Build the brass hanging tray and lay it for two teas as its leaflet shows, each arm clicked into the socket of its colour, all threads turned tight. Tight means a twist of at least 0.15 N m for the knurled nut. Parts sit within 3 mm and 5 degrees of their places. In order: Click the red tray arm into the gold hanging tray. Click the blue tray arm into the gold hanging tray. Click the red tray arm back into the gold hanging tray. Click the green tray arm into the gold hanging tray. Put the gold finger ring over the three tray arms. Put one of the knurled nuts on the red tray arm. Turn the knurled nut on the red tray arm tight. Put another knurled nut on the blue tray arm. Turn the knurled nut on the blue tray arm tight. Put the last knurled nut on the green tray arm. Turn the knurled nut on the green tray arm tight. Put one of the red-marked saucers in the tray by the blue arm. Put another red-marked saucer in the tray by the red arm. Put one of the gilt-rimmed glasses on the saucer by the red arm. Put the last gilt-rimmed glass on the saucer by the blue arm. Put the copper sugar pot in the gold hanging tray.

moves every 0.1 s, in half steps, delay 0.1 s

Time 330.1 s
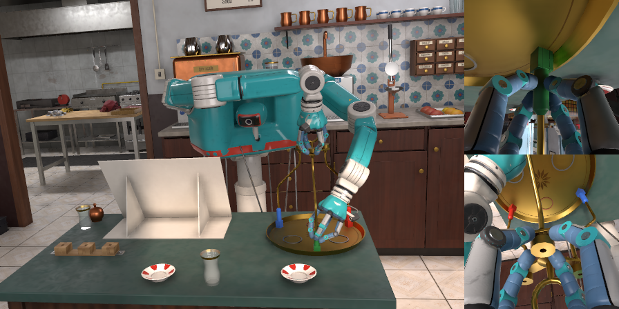C512 R556568567504597523449482584026t500481623i520500623m500520624r481500622e482521565 L554630546444579476580543458011t500512623i515500623m500488624r488500622e607555620

R500498500496438486500r503500501 Lt502480488i466499475m507535470r528499477
R501498498500486497500r504500501 Lt502480488i466499475m507535470r528499477
R500498500502540510500t500501500i497500499m500497499r502500499 Lt502480488i466499475m507535470r528499477
R500498500504582520500t500504498i492500496m500492496r507500496 Lt502480488i466499475m507535470r528499477
R500498500505600522500t500507496i488500494m500488494r510500494 Lt503480488i466499475m507535470r528499477
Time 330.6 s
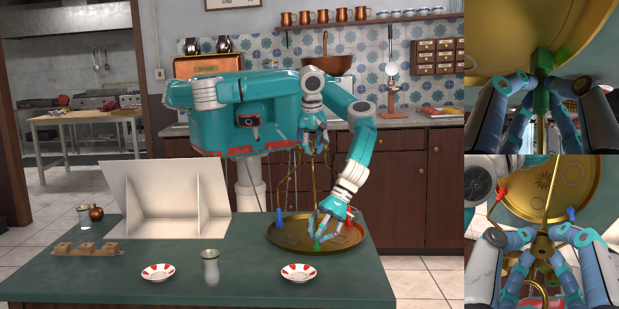C512 R556568567504597523423488563022t500483623i519500624m500518623r482500624e482522565 L554630546444580476580543458011t500512623i515500623m500488624r488500622e607555620

R499498502505598522500t500505498i491500496m500491496r507500497 Lt503480488i466499475m507535470r528499477
R500498503503562515500t500501500i498500499m500497499r502500500 Lt503480488i466499475m507535470r528499477
R502496501502514504500t500498501i502500501m500502500r498500501 Lt503480488i466499475m507535470r528499477
R499496502499460492500t500497500i504500501m500503500r496500501 Lt503480488i466499475m508535470r528499478
R499498502496420480500t500496500i504500500m500504500r495500500 Lt503480488i466499475m508535470r528499478
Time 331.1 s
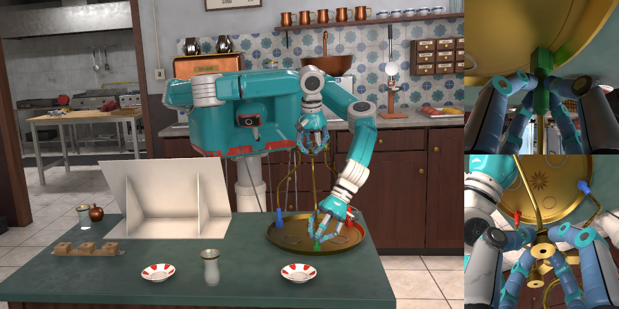C512 R556568567504597523476479595022t500483623i519500623m500518623r483500623e482520565 L554630546444580476580543458011t500512623i515500623m500488624r488500622e607555620

R500498500495400475500t500496500i505500500m500504500r495500500 Lt503480488i466499475m508535470r528499478
R500498500497402476500t500504500i495500499m500496500r504500500 Lt503480488i466499475m508535470r528499477
R500500500499438486500t500504499i493500498m500494498r505500499 Lt503480488i466499475m508535470r528499477
R500498500500486497500t500503500i496500500m500497500r502500500 Lt503480488i466499475m508535470r528499477
R500498500501540508500t500501499i498500499m500498499r502500499 Lt503480488i466499475m508535470r528499478
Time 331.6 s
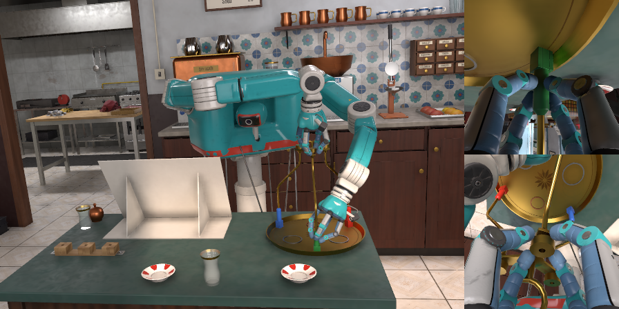C512 R556568568504597523416490553023t500482623i519500623m500519623r482500623e482522565 L554630546444580476580543458011t500512623i515500623m500488624r488500622e607555620

R500498500502582520500t500505498i493500497m500493497r506500497 Lt503480488i466499475m508535470r528499478
R500498500505600525500t500508496i488500494m500489494r511500495 Lt503480488i466499475m508535470r528499477
R500498500505598522500t500507497m500489495 Lt503480488i466499475m508535470r528499477
R500496500503562515500r509500496 Lt503480488i466499475m508535470r528499477
R499496502500524506500 Lt503480488i466499476m508535470r528499478
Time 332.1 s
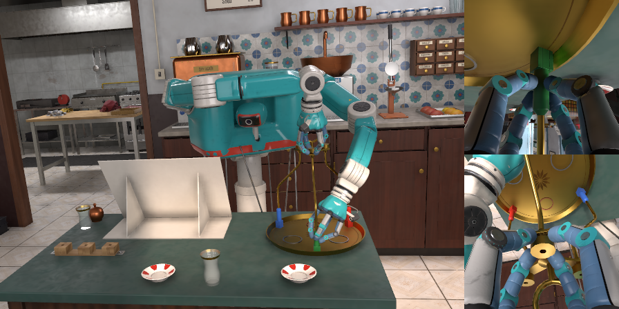C512 R556568567504597523468480593020t500484622i518500622m500518622r484500622e482520565 L554630546444579476580543458011t500512623i515500623m500488624r488500622e607555620

Rm500489495r508500497 Lt503480488i466499476m508535470r528499478
Lt503480488i466499476m508535470r528499478
Rt500505498i492500497m500492497r506500498 Lt503480488i466499476m508535470r528499478
Rt500502499i497500499m500497499r502500499 Lt503480488i466499476m508535470r528499478
R500496500501490498500t500499500i501500500m500501500r499500500 Lt503480488i466499476m508535470r528499478
R500498500501456490500t500498500i502500500m500502500r498500500 Lt503480488i466499476m508535470r528499478
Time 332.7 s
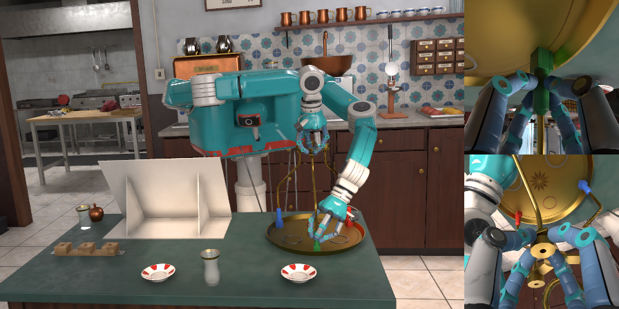C512 R556568567504597522479479595021t500483622i518500623m500518623r484500622e482519565 L554630546444579476580543458011t500512623i515500623m500488624r488500622e607555620

R499498502497420482500t500497500i503500500m500503500r497500500 Lt502480488i466499476m508535470r528499478
R500498500495400475500 Lt502480488i466499476m508535470r528499478
R500498500495402475500t500503500i496500500m500496500r502500501 Lt502480488i466499476m508535470r528499478
R498500499497440485500t500502500i496500499m500496499r502500500 Lt502480488i466499476m509535470r528499478
R498498499500486497500t500505498i491500496m500490496r508500497 Lt502480488i466499476m509535470r528499478
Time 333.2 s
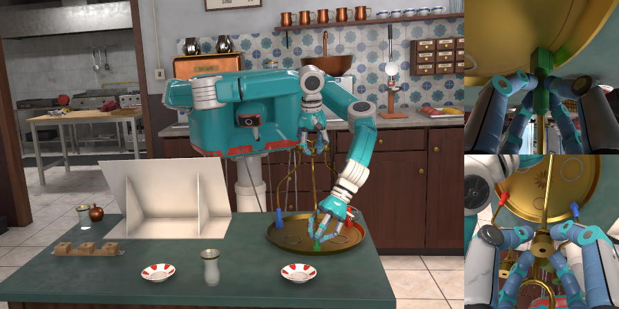C512 R556568568504597523421489560026t500481622i520500623m500520623r481500622e482522565 L554630546444580476580543458011t500512623i515500623m500488624r488500622e607555620

R500498500501540511500t500508496i487500493m500487493r512500493 Lt502480488i466499476m509535470r528499478
R500498500503580521500t500506497i491500495m500490495r509500495 Lt502480488i466499476m509535470r528499478
R500496500503600524500t500505498i491500496m500492496r508500496e500496500 Lt502480488i466499476m509535470r528499478
R500496500505598522500t500503499i493500497m500494497r505500498 Lt502480488i466499476m509535470r528499478
R500496500504562514500t500501499i498500499m500498499r502500499 Lt502480488i466499476m509535470r528499478
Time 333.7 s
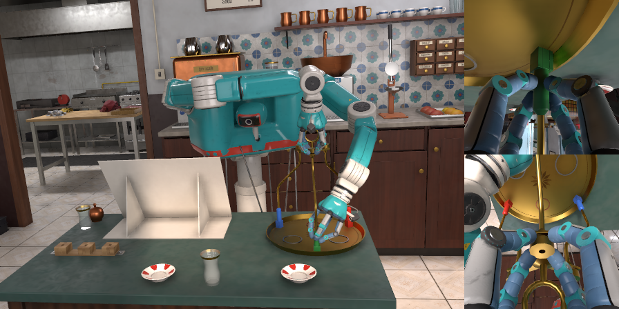C512 R556568567504597523452482586020t500484622i518500622m500517622r484500621e482521565 L554630546444580476580543458011t500512623i515500623m500488624r488500622e607555620

R500496500502514504500t500499500i501500500m500501500r499500500 Lt502480488i466499476m509535470r528499478
R500498500498460490500t500498500i503500500m500502500r498500500 Lt502480488i466499476m509535470r528499478
R499498502496420480500t500498500r498500500 Lt502480488i466499476m509535470r528499478
R499498502497400476500i502500500 Lt502480488i466499476m509535470r528499478
R500498500495402478500t500501502i498500502m500497501r501500502 Lt502480488i466499475m509535470r528499477
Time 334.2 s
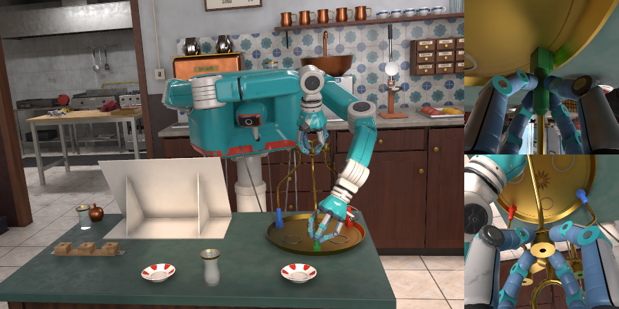C512 R556568567504597523449483584024t500482622i520500622m500519622r482500621e482521565 L554630546444579476580543458011t500512623i515500623m500488624r488500622e607555620

R500498500497440485500i498500501 Lt502480488i466499475m509535470r528499477
R500500500500486497500t500503501i497500501 Lt502480488i466499475m509535470r528499477
R500500500502540510500t500501499i497500499m500497499r502500499 Lt502480488i466499476m509535470r528499478
R500498500504580520500t500505497i492500496m500492495r507500496 Lt502480488i466499475m509535470r528499477
R500498500503600524500t500507496i488500494m500488493r511500494 Lt502480488i466499475m509535470r528499477
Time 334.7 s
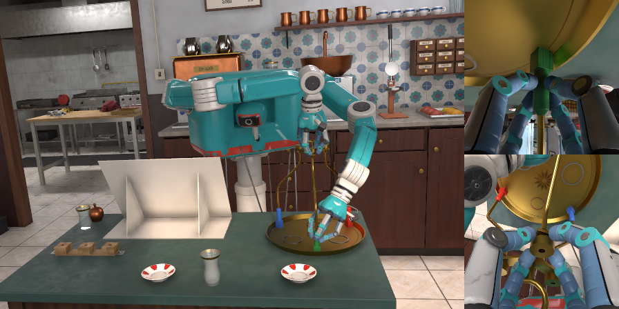C512 R556568567504597523423488563022t500483623i519500624m500518624r482500623e482522565 L554630546444580476580543458011t500512623i515500623m500488624r488500622e607555620

R500498500503598524500t500505498i492500497m500491496r508500497 Lt502480488i466499475m509535470r528499477
R500496500503562515500t500501500i498500500m500498500r502500500 Lt502480488i466499476m509535470r528499477
R500496500502514504500t500498501i502500501m500502501r498500501 Lt502480488i466499476m509535470r528499477
R499498502498460490500t500497500i503500500m500503500r496500500 Lt502480488i466499476m509535470r528499477
R499498502497420479500t500496500i504500500m500504500r495500500 Lt502480488i466499476m509535470r528499477
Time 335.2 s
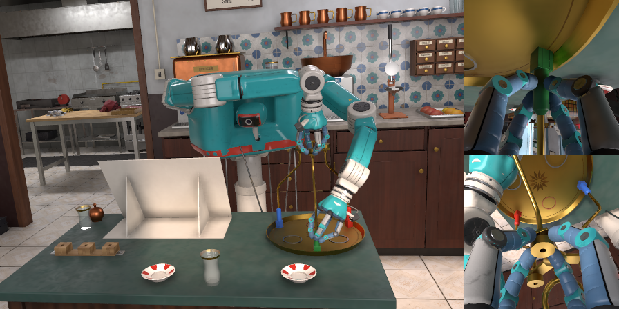C512 R556568567504597523476479595022t500483623i519500623m500518624r483500623e482520565 L554630546444579476580543458011t500512623i515500623m500488624r488500622e607555620

R500498500497400476500t500496500i504500500m500504500 Lt502480488i466499476m509535470r528499477
R500500500495402478500t500504501i495500500m500496500r503500501 Lt502480488i466499476m509535470r528499477
R500498500497438485500t500504501i495500500r504500501 L500508503t502480488i466499476m509535470r528499477
R500498500500486497500t500505500i494500500 Lt502480488i466499476m509535470r528499477
R500498500502540510500t500502498i496500498m500496498r503500498 Lt502480488i466499476m509535470r528499477
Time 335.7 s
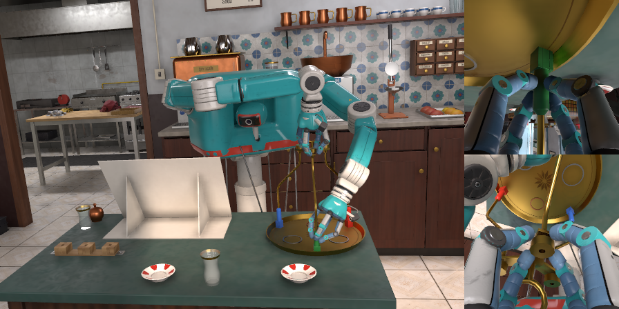C512 R556568567504597523416491554023t500482624i519500624m500519624r481500624e482522565 L554630546444579476580543458011t500512623i515500623m500488624r488500622e607555620

R500498500503582518500t500506497i491500496m500491496r508500496 Lt502480488i466499476m509535470r528499477
R500498500503600524500t500506497i490500495m500490495r509500496 Lt502480488i466499476m509535470r528499477
R500498503505598522500t500505498i492500497m500492496r507500497 Lt502480488i466499476m509535470r528499477
R500498503504562514500t500501500i498500500m500497499r502500500 Lt502480488i466499476m509535470r528499477
R499496502502514504500t500498500i502500500m500501500r498500500 Lt502480488i466499476m509535470r528499477
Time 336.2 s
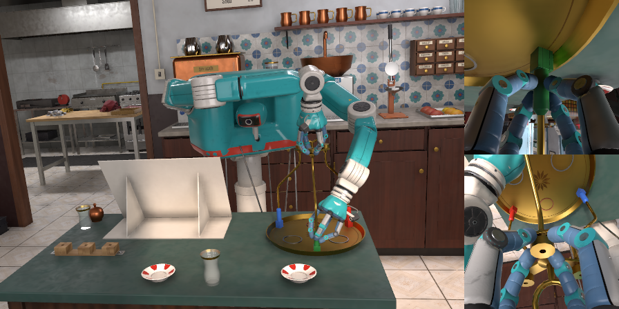C512 R556568567504597522469480593020t500484623i517500623m500517623r484500623e482520565 L554630546444579476580543458011t500512623i515500623m500488624r488500622e607555620

R499498502499460492500t500497500i503500500m500503500r496500500 Lt502480488i466499476m509535470r528499477
R502498501497420482500t500496500i504500500m500504500r496500500 Lt502480488i466499476m509535470r528499477
R500498500495400475500t500496500i504500500m500505500r496500500 Lt502480488i466499476m509535470r528499477
R500498500495402478500t500504500i496500500m500496500r504500500 Lt502480488i466499476m509535470r528499477
R498498499496438486500t500504499i494500498m500493498r505500499 Lt502480488i466499476m509535470r528499477
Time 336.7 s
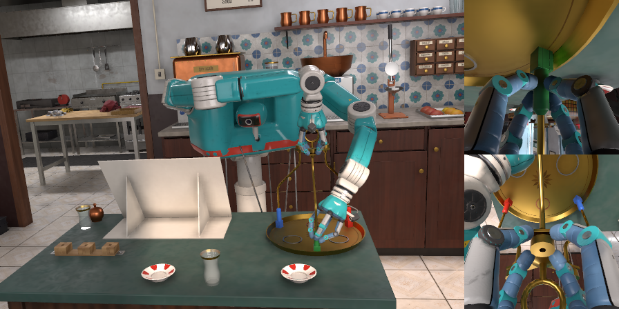C512 R556568568504597523433485573029t500479623i521500623m500521624r479500623e482521565 L554630546444579476580543458011t500512623i515500623m500488624r488500622e607555620

R500498500498486496500t500508497i488500495m500487495r510500496 Lt502480488i466499476m509535470r528499477
R500498500502540510500t500510495i484500492m500484492r515500493 Lt502480488i466499476m509535470r528499477
R500498500504582520500t500508496i487500494m500487493r512500494 Lt502480488i466499476m509535470r528499477
R502496501505600522500i487500494 Lt502480488i466499476m509535470r528499477
R500496503505598522500i486500494m500487494 Lt502480488i466499476m509535470r528499477
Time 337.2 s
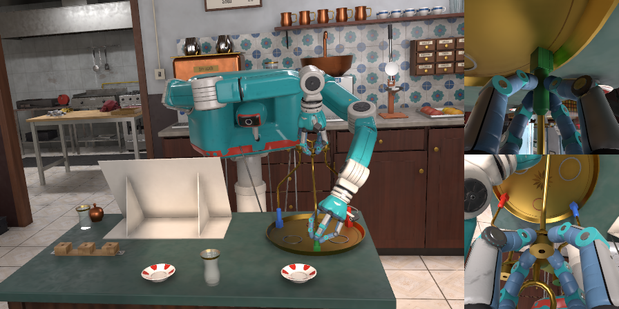C512 R556568567504597523436485575019t500484622i518500622m500517622r484500622e482521565 L554630546444579476580543458011t500512623i515500623m500488624r488500622e607555620

R500496503503562515500 Lt502480488i466499476m509535470r528499477
R500496500502524507500t500505498i490500496m500489495r508500497 Lt502480488i466499476m509535470r528499477
Lt502480488i466499476m509535470r528499477
Lt502480488i466499476m509535470r528499477
Rt500504499i492500497m500492496r506500498 Lt502480488i466499476m509535470r528499477
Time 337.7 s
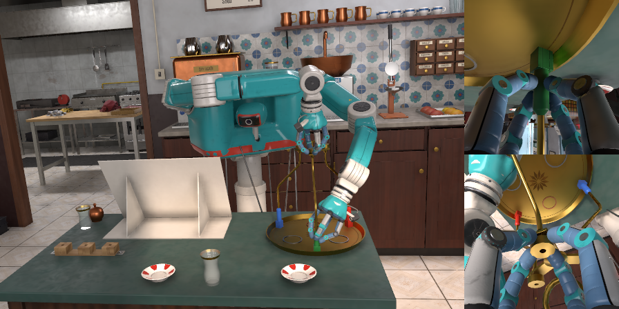C512 R556568567504597523479478595020t500484622i517500623m500517623r484500622e482520565 L554630546444579476580543458011t500512623i515500623m500488624r488500622e607555620

R500498500500498500500t500501499i497500499m500497499r502500499 Lt502480488i466499476m509536470r528499477
R500498500500490497500t500499500i501500500m500501500r499500500 Lt502480488i466499476m509536470r528499477
R500498500499456489500t500498500i502500500m500502500r498500500 Lt502480488i466499476m509535470r528499477
R500498500497420482500t500497500i503500500m500503500r497500500 Lt502480488i466499476m509535470r528499477
R499498502495400478500 L500510503t502480488i466499476m509535470r528499477
R499498502497404476500t500502501i496500500m500497500r502500501 Lt502480488i466499476m509536470r528499477
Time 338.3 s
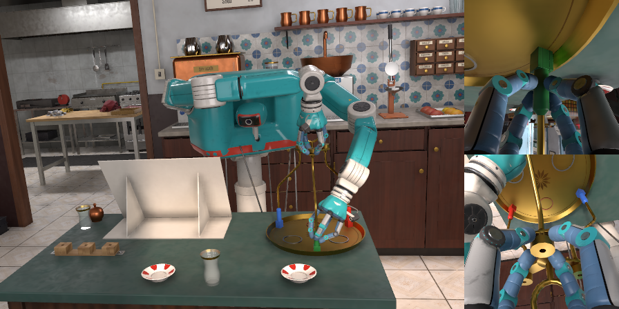C512 R556568567504597523449482584024t500482622i519500623m500519623r482500622e482521565 L554630546444579476580543458011t500512623i515500623m500488624r488500622e607555620

R500498500497440485500t500502501r502500501 Lt502480488i466499476m509535470r528499477
R501498498498486496500t500503501m500496500r503500501 Lt502480488i466499476m509535470r528499476
R500498500502538510500t500501499i496500498m500496498r502500499 Lt502480489i466499476m509535470r528499477
R500498500504580520500t500504497i491500495m500491495r507500496 L500508503t502480489i466499476m509536470r528499477
R500498500503600524500t500507495i486500492m500486492r512500493 Lt502480488i466499476m509536470r528499477
